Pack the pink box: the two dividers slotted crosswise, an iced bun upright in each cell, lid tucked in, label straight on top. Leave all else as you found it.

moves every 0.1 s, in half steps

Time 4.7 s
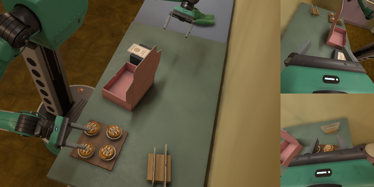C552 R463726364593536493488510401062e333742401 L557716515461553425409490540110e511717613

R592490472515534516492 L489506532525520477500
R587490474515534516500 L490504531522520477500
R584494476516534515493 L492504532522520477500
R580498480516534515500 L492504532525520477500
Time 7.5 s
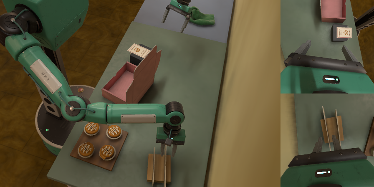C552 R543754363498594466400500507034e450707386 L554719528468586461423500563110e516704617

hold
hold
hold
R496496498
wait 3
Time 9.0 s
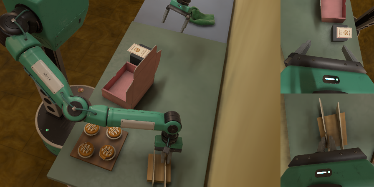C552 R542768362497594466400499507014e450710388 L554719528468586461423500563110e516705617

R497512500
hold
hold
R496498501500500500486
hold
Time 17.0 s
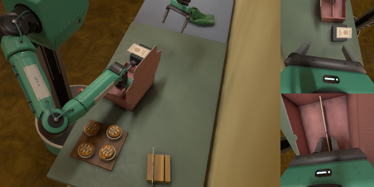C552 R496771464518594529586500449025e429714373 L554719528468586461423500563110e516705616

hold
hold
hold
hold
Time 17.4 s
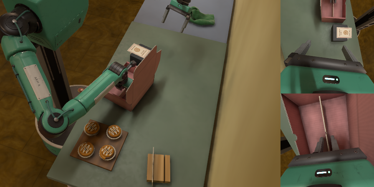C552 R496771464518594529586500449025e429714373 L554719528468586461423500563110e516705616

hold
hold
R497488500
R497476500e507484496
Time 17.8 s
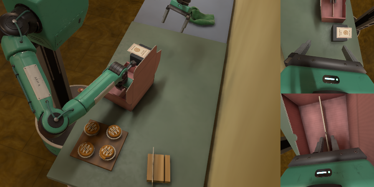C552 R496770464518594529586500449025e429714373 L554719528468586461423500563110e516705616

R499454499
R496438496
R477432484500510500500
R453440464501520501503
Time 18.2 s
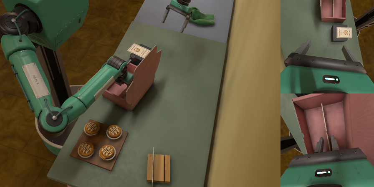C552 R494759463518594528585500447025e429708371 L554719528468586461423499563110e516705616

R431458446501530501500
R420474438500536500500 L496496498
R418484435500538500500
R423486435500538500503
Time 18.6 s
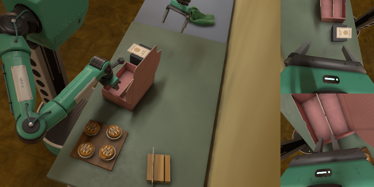C552 R479753450525594524569500428028e411705361 L553719528468586461423500563110e516705616

R439486437500538500500e409476470
R453490440500538500500e420474476
R471492442499538501500
R485492443499538501500
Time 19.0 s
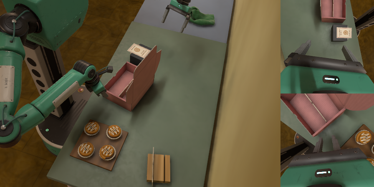C552 R470751437530594516547500412031e394700356 L553719528468586461423500563110e516705616

R498492445500538500500
R505492446500540500500
R512494448500538500500
R517494448500538500503
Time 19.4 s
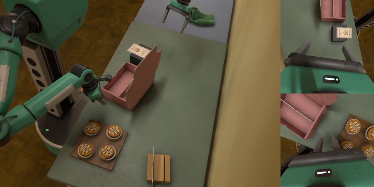C552 R471749426534594507521500402031e387698355 L553719528468586461423500563110e516705616

R522496450500538500500
R525494450500538500500
R530494450500538500500
R533496450499538501500e523498501
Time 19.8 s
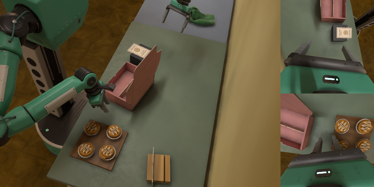C552 R476749416534594498493501400034e387697355 L554719528468586461423500563110e516705616

R534496452499540501500
R536496453500540500500
R539496453500538500500
R540496452499538499500
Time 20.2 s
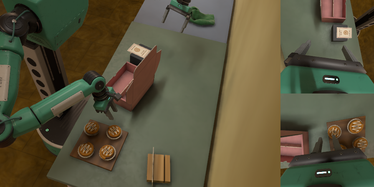C552 R484748406531594489465501406034e392698355 L554719528468586461423500563110e516705616

R544496454499538499500
R544496454500538500500
R544496454500538500500
R544498454500538500500
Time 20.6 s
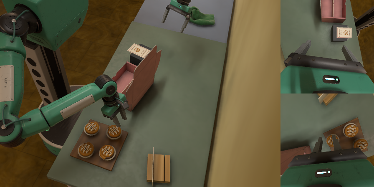C552 R494748396527594481441501419034e399700357 L554719528468586461423500563110e516705616

R546498455499538499500
R546496455499538499500e549502512
R547496454499538501500e549500512
R547496454499540501500e552500515
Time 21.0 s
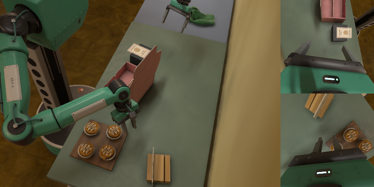C552 R504747386521594474421500439034e409700359 L554719528468586461423500563110e516705616

R547498456500540500500
R544496456499538499500
R546496455499538499500
R544498454499538499500
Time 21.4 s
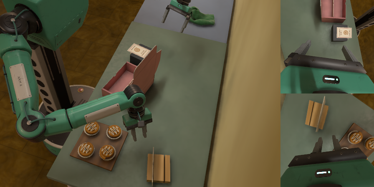C552 R514747377512594469407500463034e419701363 L554719528468586461423500563110e516704616

R546498455500538500500
R544496456500538500500
R544496456500538500500
R543500458499536499500
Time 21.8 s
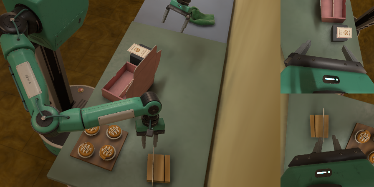C552 R524747368503594467400499490034e430700368 L554719528468586461423500563110e516704617

R534514466499530499500
R522532477499520499500
R509536489499510499500
R502528496
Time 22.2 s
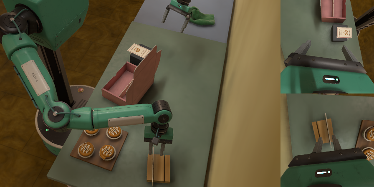C552 R530752363498594467400500506034e437701373 L554719528468586461423500563110e516704617

R496514498
R497502500500500500500
hold
hold
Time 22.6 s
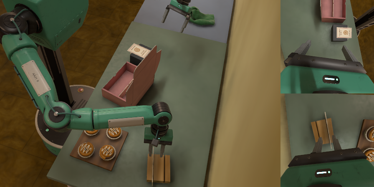C552 R530754363498594467400500507034e437702373 L554719528468586461423500563110e516704617

hold
R494508500500500500497
R492520500499498499500
R489538500499498499492
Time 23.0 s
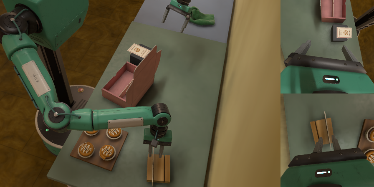C552 R530757363498594466400500506024e437703373 L554719528468586461423500563110e516704617

R489548500500498500486
R490552501
R496544501500498500496
R497534500499500499500
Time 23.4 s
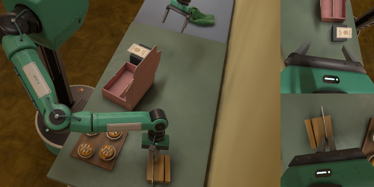C552 R529767363498594466400500505013e436707374 L554719528468586461423500563110e516704617

R497524500
R497512500
hold
hold
R499498501500500500486
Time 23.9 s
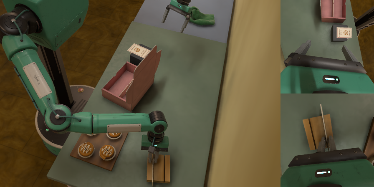C552 R529770363499594466400500505013e436709375 L554719528468586461423500563110e516704617

hold
hold
hold
hold
hold
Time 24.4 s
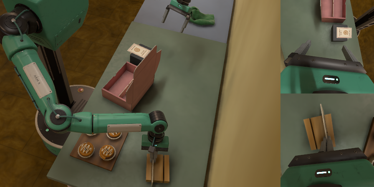C552 R529770363498594466400500505002e436709375 L554719528468586461423500563110e516704617

R497486500
R497474500
R496452501
R493436507500498500500
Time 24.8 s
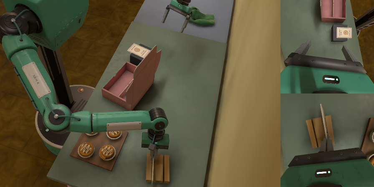C552 R528763363499594466400500505002e435707374 L554719528468586461423499563110e516704617

R476430525500494500500
R457438548501490501500
R441448569501486501500
R433458581501484501500
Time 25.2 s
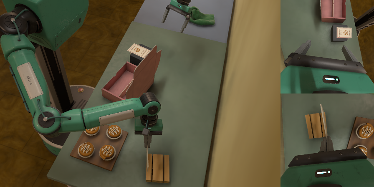C552 R519751374502594466400500497002e429704369 L554719528468586461423500563110e516704617

R429464585500482500500
R427466586501482501500
R427466586501482501500e472494485
R430466587501482501500e481474482
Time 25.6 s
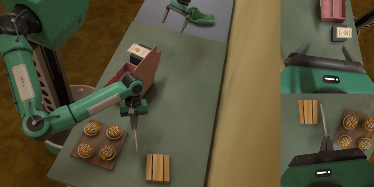C552 R505744391506594466401501484002e421703364 L554719528468586461423499563110e516705617

R430466587501482501500e488460481
R430466587501482501500e495444480
R430466589501482501500e506430483
R432468591501482501500e515434489
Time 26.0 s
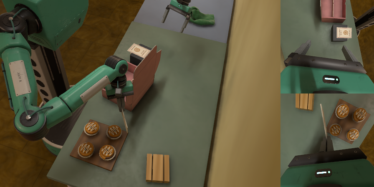C552 R491737409511594467404501471002e419692360 L554719528468586461423499563110e516705616

R436470595501480501500e528438498
R440476600501476501500e542446510
R447480604501474501500e555450518
R453486609503472503500e570450531
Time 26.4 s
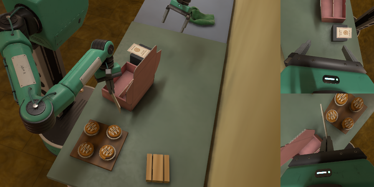C552 R480733426516594468410501457002e427681361 L554719528468586461423500563110e516705616

R469498611501468501500e582466541
R487512613501464501500e591492557
R513530605501462501500
R537542596500462500500
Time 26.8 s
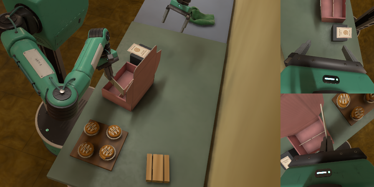C552 R479736451522594474425499433002e444678372 L554719528468586461423500563110e516705616

R552554585501464499500
R557556579501466499500
R553552566501470499500e545524551
R545544554501474499500
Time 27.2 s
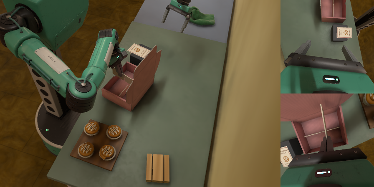C552 R490748467528594480442499418002e457685385 L554719528468586461423499563110e516705616

R531530537501480499500
R518516522501488499500
R505506509
R500502503
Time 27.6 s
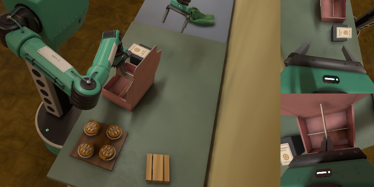C552 R494751471529594482449500414002e460687390 L554719528468586461423500563110e516705616

hold
R499498499
hold
hold
R499508499
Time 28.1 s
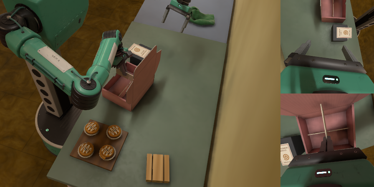C552 R494751471529594482449500414002e460687390 L554719528468586461423500563110e516705616

R497518497
R499532496
R499540496
R497542497
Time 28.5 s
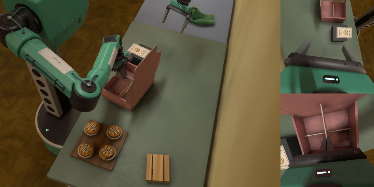C552 R494758470529594482449500414002e459690390 L554719528468586461423500563110e516705616

R497536500
R497528500
R497526500e500508503
R497526500
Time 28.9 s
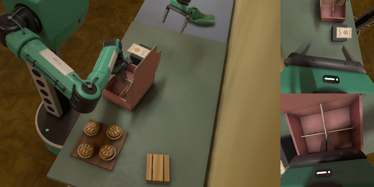C552 R494764471530594482449500414002e459694390 L553719528468586461423500563110e516705616

R499528499
R496530498
R496530498
R496526498
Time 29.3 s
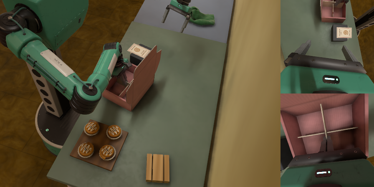C552 R494770471530594482449500414002e459697391 L554719528468586461423500563110e516705616

R497520497
R499512499
hold
hold
hold
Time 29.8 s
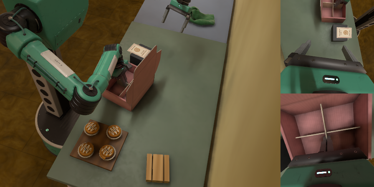C552 R494771471530594482449500414002e458698391 L554719528468586461423500563110e516705616

R496502498500500500514
hold
hold
hold
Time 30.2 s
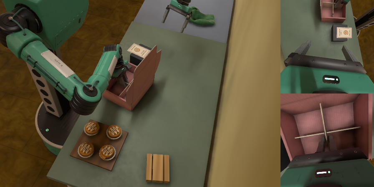C552 R494772470530594482449500414016e458698391 L554719528468586461423499563110e516705616

R497492500
R499484499
R500472500
R500456500
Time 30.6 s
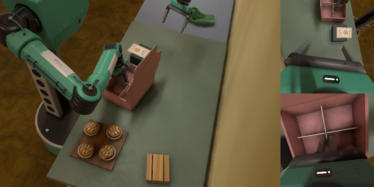C552 R494768471530594482449500414016e458697391 L554719528468586461423500563110e516705616

R503454492
R512468475
R517490468e488482478
R515508472e491490484
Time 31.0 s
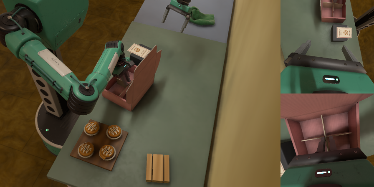C552 R497763466530594482449500414016e457692388 L554719528468586461423500563110e516705616

R508518485
R502522493
R500520497
R499518499
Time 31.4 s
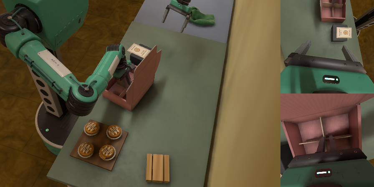C552 R498766465530594482449500414015e456693387 L553719528468586461423500563110e516705616

R497520497
hold
R497520497500500503500
hold
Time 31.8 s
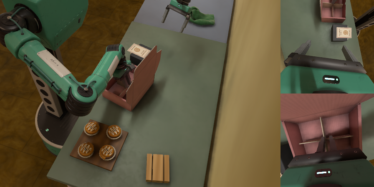C552 R498766465530594483449501414015e456693387 L553719528468586461423500563110e516705616

hold
R496510496
R494496497
R494472497
R492446494500500500530
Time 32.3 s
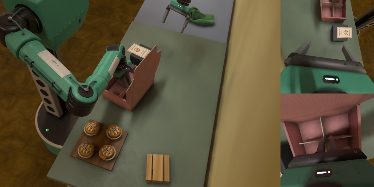C552 R498764465529594483449500414016e456693386 L554719528468586461423499563110e516705616

R477444464497504497500e480464470
R463462431495508494540e457466447
R457482406495510494523e435474432
R459494397496510493514e419480428
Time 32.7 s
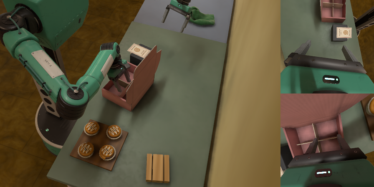C552 R493756455531593480446500416068e448686377 L554719528468586461423500563110e516705616

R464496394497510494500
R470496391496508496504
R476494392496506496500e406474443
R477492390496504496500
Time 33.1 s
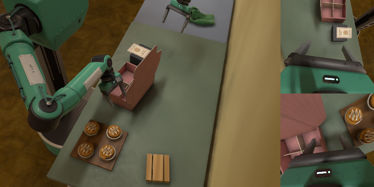C552 R487756430534591475440500420082e429682363 L554719528468586461423500563110e516705616

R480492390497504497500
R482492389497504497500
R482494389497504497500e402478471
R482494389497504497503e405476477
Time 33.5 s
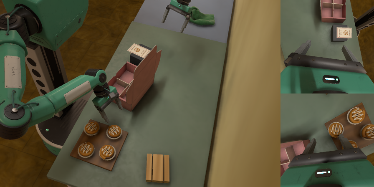C552 R483754407535590473438500421082e407677354 L553719528468586461423500563110e516705616

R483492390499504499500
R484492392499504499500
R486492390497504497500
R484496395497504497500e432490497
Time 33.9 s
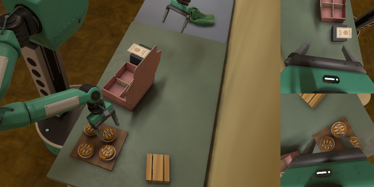C552 R481753387535589471436500423085e387674351 L553719528468586461423500563110e516705616

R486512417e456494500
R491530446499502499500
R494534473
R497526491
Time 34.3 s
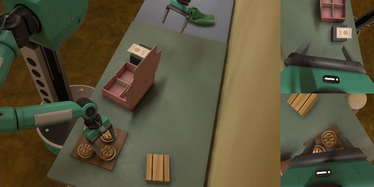C552 R479758371535589470435500424085e381674351 L553719528468586461423500563110e516704616

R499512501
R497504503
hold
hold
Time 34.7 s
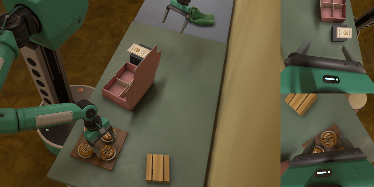C552 R479760371536588470435500424085e381675351 L553719528468586461423500563110e516704616

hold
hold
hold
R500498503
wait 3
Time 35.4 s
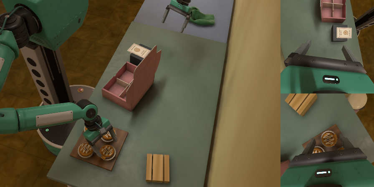C552 R479760372535588470435500424085e381675351 L553719528468586461423500563110e516704616

R500506500
R500516497500500500497
R500530497
R500540497
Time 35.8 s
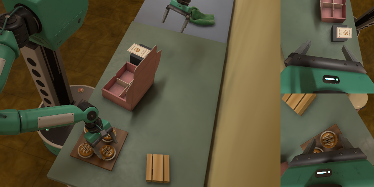C552 R480764371535589470435500424082e382677351 L553719528468586461423500563110e516704616

R499544499499502499500
R499542499e520514501
R497532500
R499522501500498500497
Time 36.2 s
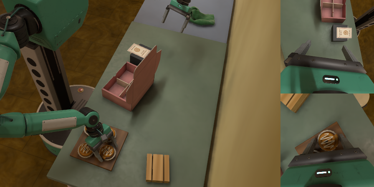C552 R480772371536588469434500425082e385680351 L553719528468586461423499563110e516705616

R497510500500500500496
R497504500
R499500501500500500497
hold
